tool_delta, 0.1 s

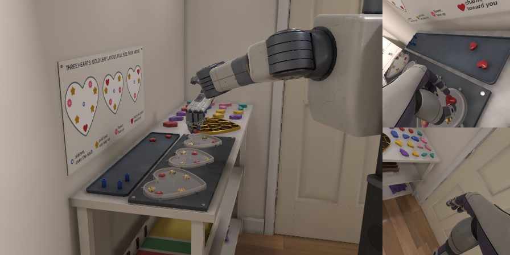R 677 161 1498, 0 100 0, -35 0 94, 96, tips 15 -12 123, 21 106 124, 4 106 125, -13 107 122, -28 104 102. L 16 416 1438, 0 100 0, 68 0 73, 10, tips 15 -29 124, 15 -64 126, 6 -44 71, -10 -41 62, -21 -39 57. Base. Camera 456, 0 27 96, 100 0 0

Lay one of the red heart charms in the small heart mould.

R500500500 L499501514500500505490t500497499i500503499m500500500r500500500l500500500 B500500500
